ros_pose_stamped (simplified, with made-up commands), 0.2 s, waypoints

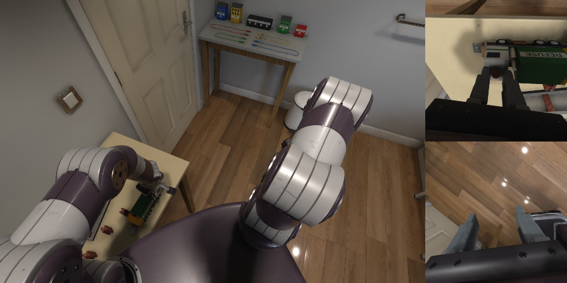R 257 -471 158, 17 -23 -96, -99 -2 -17, 64. L 377 92 95, 24 16 -96, -56 83 0, 25. Base. Camera 7 -29 884, 51 -21 -84, -38 -93 0
right_pose: {position: {x: 0.2566, y: -0.4711, z: 0.1583}, orientation: {x: 0.699, y: -0.701, z: 0.143, w: 0.024}}
right_gripper: {position: 0.0638}
left_pose: {position: {x: 0.3769, y: 0.0925, z: 0.0948}, orientation: {x: -0.289, y: 0.946, z: 0.042, w: 0.140}}
left_gripper: {position: 0.0248}
base: {forward: 0.0000, left: 0.0000, turn_left: 0.000}

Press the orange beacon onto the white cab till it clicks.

right_pose: {position: {x: 0.2564, y: -0.4710, z: 0.1582}, orientation: {x: 0.699, y: -0.701, z: 0.143, w: 0.024}}
left_pose: {position: {x: 0.3780, y: 0.0900, z: 0.1296}, orientation: {x: -0.286, y: 0.948, z: 0.030, w: 0.137}}
base: {forward: 0.0000, left: -0.0003, turn_left: 0.000}
